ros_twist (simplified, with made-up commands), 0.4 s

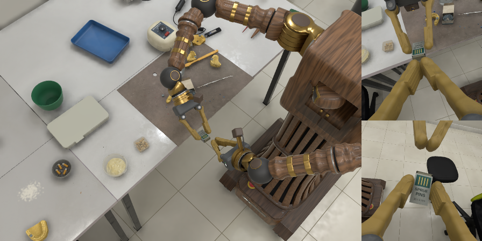R 471 -249 171, 15 85 -50, 98 -18 0, 25. L 476 -182 201, -12 -81 -57, -99 14 0, 0. Camera 912 74 1272, -34 -33 -88, -70 71 1

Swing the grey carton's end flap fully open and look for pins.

right_twist: {linear: {x: -0.003, y: 0.002, z: 0.002}, angular: {x: 0.01, y: -0.01, z: 0.01}}
right_gripper: {position: 0.022}
left_twist: {linear: {x: 0.001, y: -0.002, z: -0.003}, angular: {x: 0.00, y: 0.00, z: 0.00}}
left_gripper: {position: 0.000}
